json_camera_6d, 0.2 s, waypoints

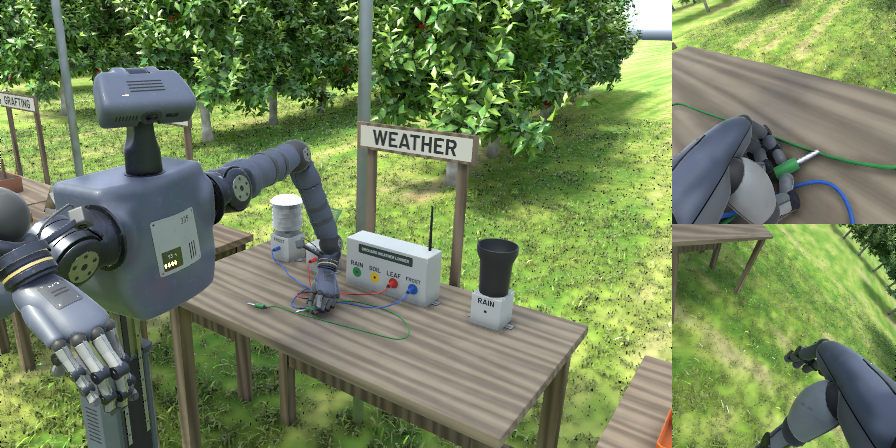R -296 189 708, 0 95 32, 89 15 -43, 96, tips 15 -12 123, 21 106 124, 4 106 125, -13 107 122, -28 104 102. L -75 264 1744, -40 90 18, -30 -31 90, 3, tips 18 -32 106, 19 -57 108, 7 -43 73, -10 -40 65, -22 -39 59. Base. Camera 807, 0 -95 -32
{"right": {"position": [-0.296, 0.189, 0.708], "rotation": [0.457, -0.285, 0.843, 0.890, 0.151, -0.431], "gripper": 0.096, "thumb": [0.015, -0.012, 0.123], "index": [0.021, 0.106, 0.124], "middle": [0.004, 0.106, 0.125], "ring": [-0.013, 0.107, 0.122], "little": [-0.028, 0.104, 0.102]}, "left": {"position": [-0.075, 0.264, 1.744], "rotation": [-0.869, -0.304, -0.390, -0.296, -0.311, 0.903], "gripper": 0.003, "thumb": [0.018, -0.032, 0.106], "index": [0.019, -0.057, 0.108], "middle": [0.007, -0.043, 0.073], "ring": [-0.010, -0.040, 0.065], "little": [-0.022, -0.039, 0.059]}, "base": [0.000, 0.000, 0.000]}

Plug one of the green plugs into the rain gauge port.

{"right": {"position": [-0.295, 0.189, 0.708], "rotation": [0.456, -0.284, 0.843, 0.890, 0.151, -0.431], "gripper": 0.096, "thumb": [0.015, -0.012, 0.123], "index": [0.021, 0.106, 0.124], "middle": [0.004, 0.106, 0.125], "ring": [-0.013, 0.107, 0.122], "little": [-0.028, 0.104, 0.102]}, "left": {"position": [-0.075, 0.266, 1.744], "rotation": [-0.869, -0.306, -0.388, -0.295, -0.310, 0.904], "gripper": 0.000, "thumb": [0.018, -0.041, 0.102], "index": [0.020, -0.049, 0.103], "middle": [0.007, -0.043, 0.071], "ring": [-0.010, -0.040, 0.063], "little": [-0.021, -0.039, 0.056]}, "base": [0.000, 0.000, 0.000]}
